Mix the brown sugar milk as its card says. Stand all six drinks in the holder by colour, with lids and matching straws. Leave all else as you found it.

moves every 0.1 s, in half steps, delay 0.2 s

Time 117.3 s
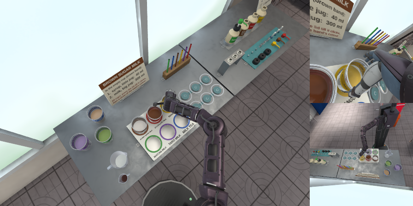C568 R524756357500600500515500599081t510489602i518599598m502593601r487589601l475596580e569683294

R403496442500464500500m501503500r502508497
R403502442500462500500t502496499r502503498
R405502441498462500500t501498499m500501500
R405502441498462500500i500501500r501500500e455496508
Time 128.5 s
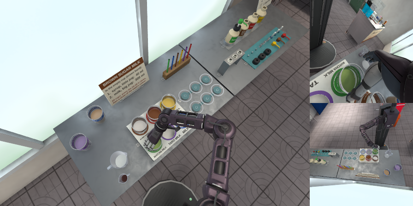C568 R507748292500600500443500418081t512482599i518597600m504598601r489599597l476595580e577685291

B506490518
B513480536
B519471552
B523467561
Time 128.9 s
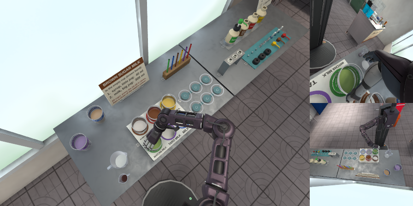C568 R505748293499600501445500417081t512482599i518597600m504598601r489599597l476595580e575685294

B523466562
B520470555
B515478541
B508488523
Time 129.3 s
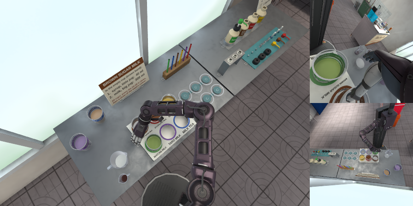C568 R486749302500600500459500409081t512482599i518597600m504598601r489599597l476595580e555685313

hold
hold
hold
hold
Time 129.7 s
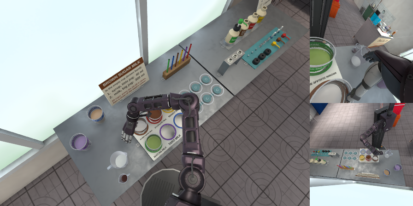C568 R475749304500600500467500406081t512482599i518597600m504598601r489599597l476595580e544685320

hold
hold
hold
hold
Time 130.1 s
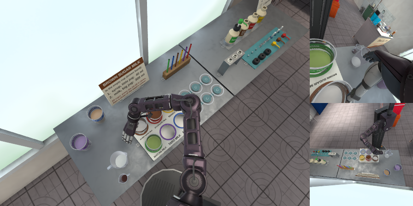C568 R476748303500600500466500406081t512482599i518597600m504598601r489599597l476595580e544685320

R466498492500516500500
R429498486500530500500
R407500482500538500500
R407500482500540500500
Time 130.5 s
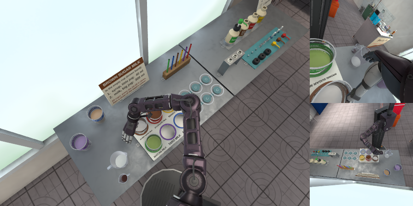C568 R475748303500600500463500407081t512482599i518597600m504598601r489599597l476595580e543685320

R409498481500540500500
R412496483500540502500
R409496481500540502500e439494490
R409498481500540502500e433488487
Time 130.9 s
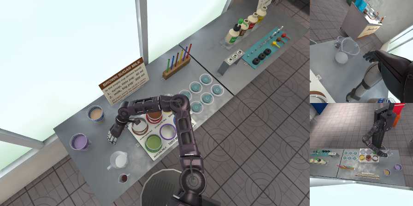C568 R456749300501600500440500420081t512482599i518597600m504598601r489599597l476595580e531686320

R409498481502540502500e432490483
R410498483502540502500e431494479
R410496483500540502500e431492475
R409498481500540500500e423490469
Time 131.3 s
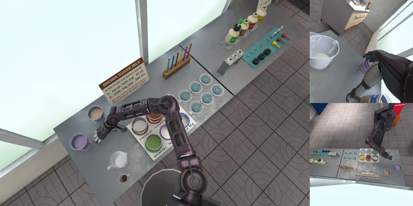C568 R438748297500600500420500439081t512482599i518597600m504598601r489599597l476595580e518685317

R409498481500540500500e427490464
R409498481502540502500e421486457
R412498483502540502500
R412500483502538502500
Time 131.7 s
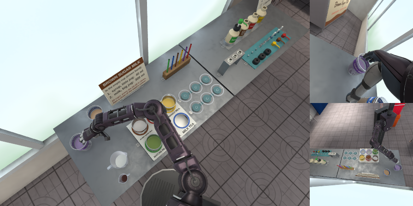C568 R420748293501600499407500463081t512482599i518597600m504598601r489599597l476595580e503683311

R418518484500536502500
R431532486500532502500
R458528491500520502500
R485512495502508500500
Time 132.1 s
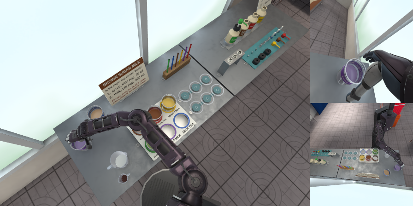C568 R402749290500600500401500489081t512482599i518597600m504598601r489599597l476595580e488683300

hold
hold
hold
R500526502
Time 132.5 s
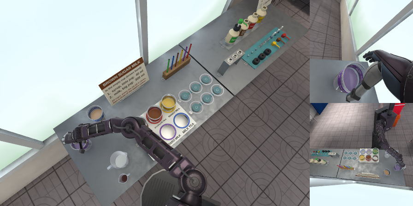C568 R397753289500600500400500498081t512482599i518597600m504598601r489599597l476595580e482686295

R499550504500500502500
R501556504
R500540500
R502522498
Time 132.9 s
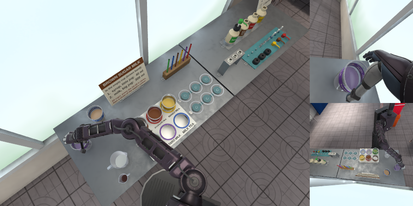C568 R397758290500600500400500498081t512482599i518597600m504598601r489599597l476595580e482690294

hold
hold
hold
hold
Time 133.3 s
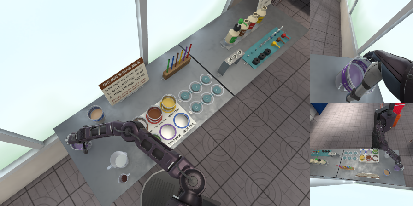C568 R396764290499600500400499498081t512482599i518597600m504598601r489599597l476595580e481694292

hold
R502496498
hold
hold
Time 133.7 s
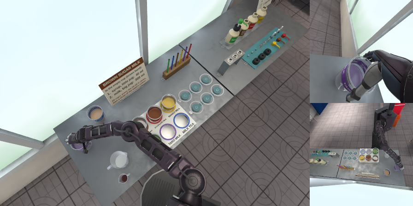C568 R396764290499600500400499498081t512482599i518597600m504598601r489599597l476595580e481694292

hold
Rt496500500m499493502r500491503
Rt497509504m499491502r499491503
Rt498508503m499491502r498491503
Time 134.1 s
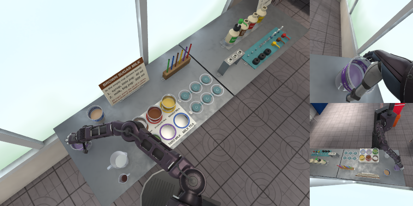C568 R397763290499600500400499498081t512482599i518597600m504598601r489599597l476595580e482694292

Rt501511504m499492502r498490502
Rt502519505m500496503r499490502
Rt500519505m501492502r500490502
Rm501492501r500490501
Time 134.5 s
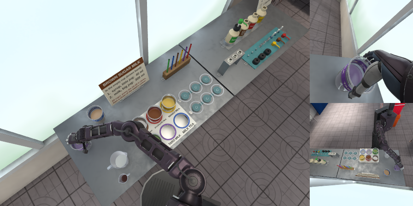C568 R396763290499600500400499498081t510488602i518597600m503590603r488588600l476595580e482694292

R502500498t498515503m501490500r500490501
Rt497516503
Rr501491501
hold
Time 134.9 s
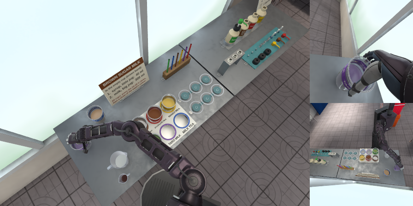C568 R397763290499600500400499498081t511491604i518597600m502590604r487586601l476595580e482694292

hold
R502484498
R504460497e502466512
R506424499
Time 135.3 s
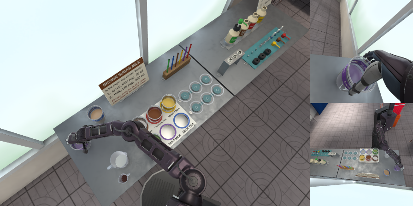C568 R397763290499600500400499498081t510493604i518597600m502590603r487586601l476595580e482694292

R516396499
R537386502500498500500
R556394505
R577414509500498500500e570434553
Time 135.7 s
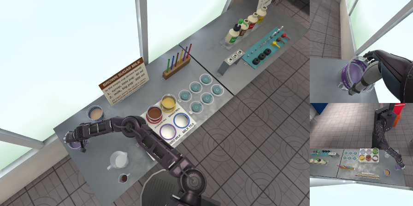C568 R398751291499600500400499498081t511493604i518597600m502590603r487586601l476595580e484684297

R591430511500496500500e582442553
R602450513
R608462514500496498500
R610470515500496498500
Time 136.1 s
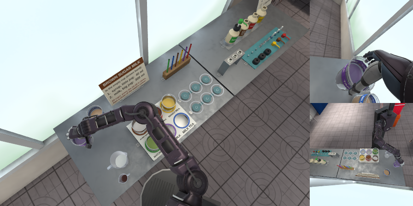C568 R411734293499600500400499496081t511493604i518597600m502590603r487586601l476595580e498670307

R612472515500494498500
R612474515e615504531
R614476515500494498500e616512523
R612476515
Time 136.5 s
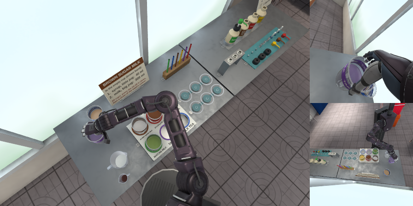C568 R433727296499600500400499493081t511493604i518597600m502590603r487586601l476595580e519668316

R612476515500494500500
R610474515
R612474515500496498500
R610476515502496498500
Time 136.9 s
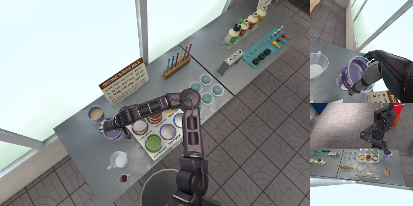C568 R455723300499600500400499490081t511493604i518597600m502590603r487586601l476595580e543673320

R612476515502494498500
R610476515500494498500
R610476515500494498500
R610476515e586546446
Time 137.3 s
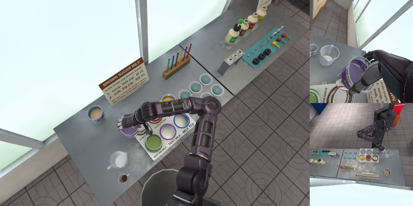C568 R478719303499600500401499488081t511493604i518597600m502590603r487586601l476595580e566686316

R613476517500496498500e585524443
R613484517500496498500e592504433
R613494517502494498500e589492428
R606516516e584480421
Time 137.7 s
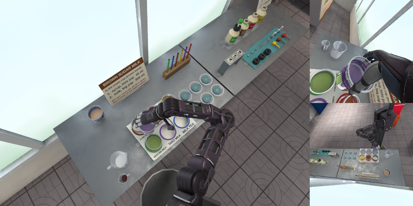C568 R500714307499600500401499485081t511493604i518597600m502590603r487586601l476595580e583695305

R596542516500496498500e575470420
R573570512500496498500e559464431
R550590508e540480448
R527604503e517508471
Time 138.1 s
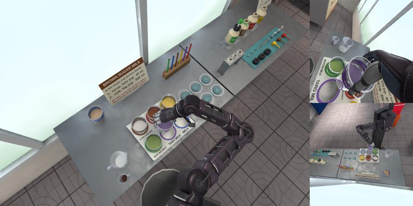C568 R521718310499600500402499482081t511493604i518597600m502590603r487586601l476595580e601693290

R511600502
R502566500
hold
hold
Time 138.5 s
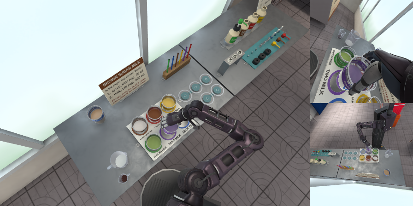C568 R529738312500600499402500480081t511493604i518597600m502590603r487586601l476595580e606693282

hold
hold
R496498499
R494498501
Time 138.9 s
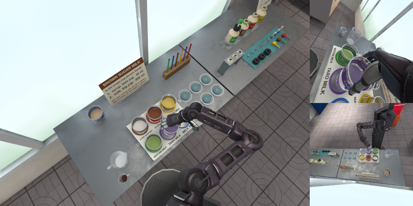C568 R529741311500600500402500481081t511493604i518597600m502590603r487586601l476595580e606693282

hold
R496496499
hold
hold
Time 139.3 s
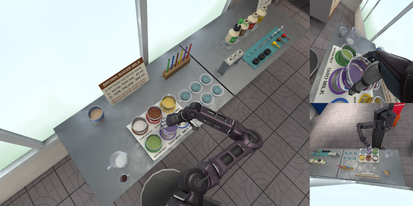C568 R528742312500600500402500481081t511493604i518597600m502590603r487586601l476595580e605693283

hold
R497516492
R498534488
R498550490
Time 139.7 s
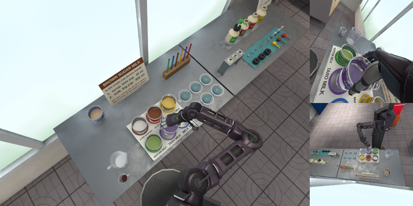C568 R528741312500600500402500481081t511493604i518597600m502590603r487586601l476595580e605693283

R497558496e498522498
R498562498
R498556498
R498544498
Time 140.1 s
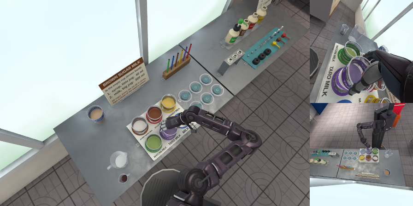C568 R528751310500600500402500481081t511493604i518597600m502590603r487586601l476595580e605696282

R497530496
R497514496
hold
hold
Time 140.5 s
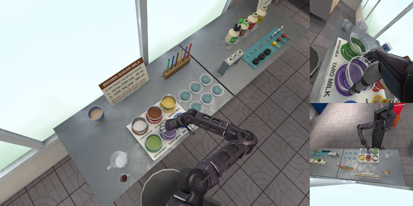C568 R528761310500600500402500481081t511493604i518597600m502590603r487586601l476595580e604699283

R498498498t498511502m501493501r501493501
Rt499503501m500498500r500498500
Rt500499499i500501499m500501499r500501500l500501499
R498492498t500497498i500504497m500503498r500503500l500503497
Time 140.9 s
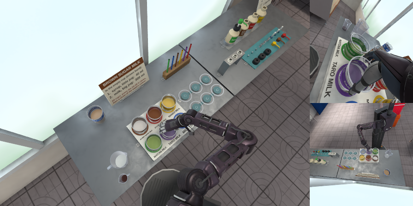C568 R528762310500600500402500480081t511493604i518597600m502590603r487586601l476595580e604699283

R498462500t500497498i500502499m500503498r500503500l500502498
R492434499500502500500i500500501l500499501e504482499
R456440506502508500500t500497499r500502500e488486524
R415464515500516500500t501495498i500498501m501502500r501510496e460492560
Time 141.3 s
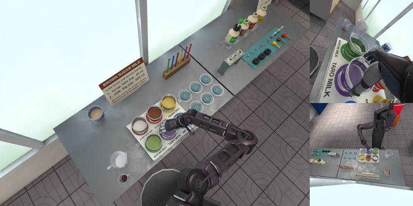C568 R528759311500600500402500481081t510490602i518600598m502592602r487589601l476596580e604698283

R388488523500520500500t502495498i500498500m501503500l500501499e435492584
R380498525500522500500t502495498i500499500m501503500r502506497l501501499e426492586
R380502521500524500500e413490584
R384500520500524502500e404478580
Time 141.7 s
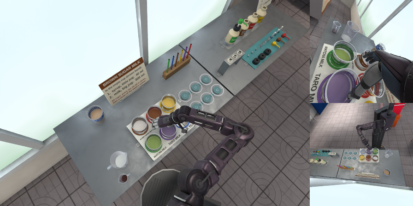C568 R515751313500600500401500490081t511485600i518598599m503595601r488597598l476594581e597695293

R382500523502524502500e392460578
R382502523502524500500m500501500e382450571
R382504523502524500500e374454560
R382504521500522502500r500500501
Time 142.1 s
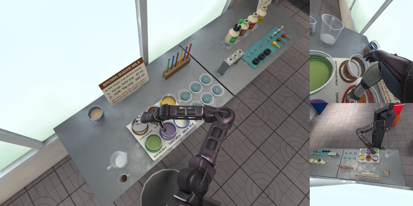C568 R491751318500600500400500506081t513482599i518598599m503597601r489598597l477594581e578691310

R382504521500522502500
R382502523500524502500
R382502523502524500500
R384502524502524500500
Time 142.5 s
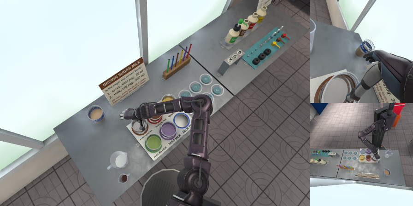C568 R468752323500600500402500521081t513482599i518597599m503598601r489599598l477594581e553683319

R384502524502524500500
R384502524502524502500
R384502524502524502500
R386502524502524500500
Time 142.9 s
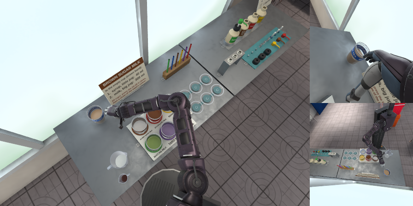C568 R444752327501600499407501537081t513482599i518597599m503598601r489598598l477594581e528681319

R384502524502524500500
R392502523502522502500
R433502514502514502500
R476500504
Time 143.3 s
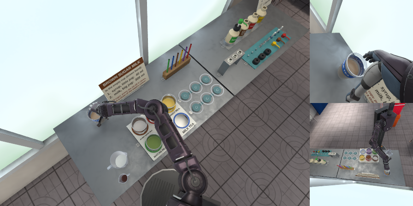C568 R421752332501600499414501552081t513482599i518597599m503598601r489598598l477594581e503685311

hold
hold
hold
R500500498
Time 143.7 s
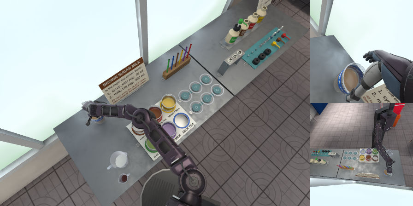C568 R412753334500600500418500557081t513482599i518597599m503598601r489598598l477594581e493688305

R500504498
R504526501e491512493
R507548503
R504552501
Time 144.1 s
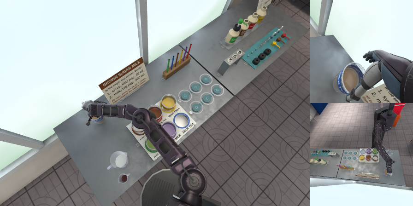C568 R412753334500600500418500557081t513482599i518597599m503598601r489598598l477594581e493688304

R502540498
R501522496
hold
hold
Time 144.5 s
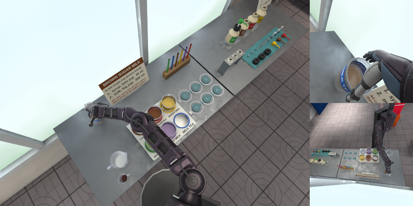C568 R412763335500600500418500557081t513482599i518597599m503598601r489598598l477594581e491694302

hold
hold
hold
R506496497
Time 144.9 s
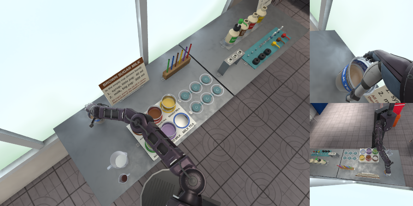C568 R412764335500600500418500557081t513482599i518597599m503598601r489598598l477594581e491695301

hold
hold
hold
Rt495499500m500495503r500495503
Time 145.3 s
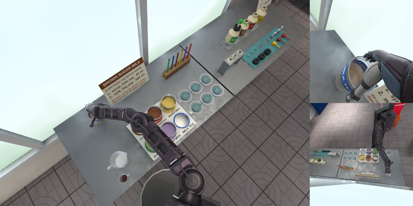C568 R413763335500600500418500557081t513482599i518597599m503598601r489598598l477594581e492694302

Rt496506503m500490502r500491503
Rt498514505r499491503
Rt501512504m499490502r498490503
Rt502517504m500497502r498490502
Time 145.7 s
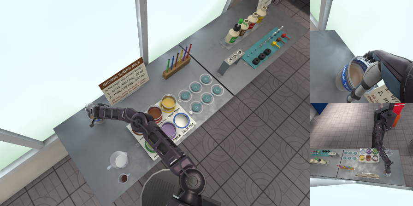C568 R413764335500600500418500557081t509482600i518597599m503593603r489594600l477594581e492694302

Rt501521504m500491501r499490502
Rr499490502
Rt498516503m501489500
hold
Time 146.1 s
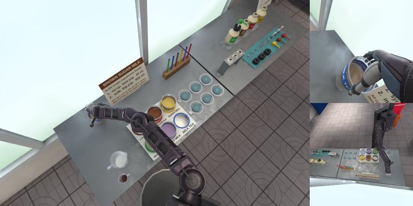C568 R413763335500600500418500557081t511493604i518597599m502591604r487587602l476594581e492694302

Rt497514502
hold
hold
R502482498
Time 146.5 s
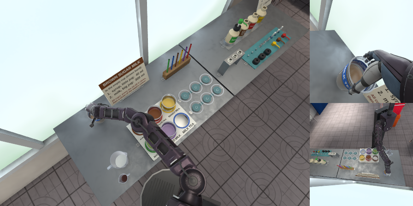C568 R413763335500600500418500557081t511494604i518597599m502590603r486586602l476594581e492694302

R502460498
R504424497
R510396496500500500500
R520380497500498500500
